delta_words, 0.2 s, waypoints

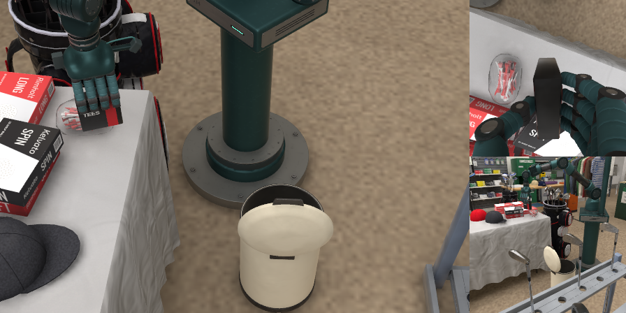R -293 955 1017, 0 100 0, 30 0 -95, 25, tips 0 -22 144, 35 22 146, 12 21 146, -12 21 146, -35 21 146. Camera 1885, 0 75 66, 100 0 0

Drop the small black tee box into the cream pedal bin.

R right 28 away 10 cw 1 close 15t500512496i500494498m500494498r500495498l500495498
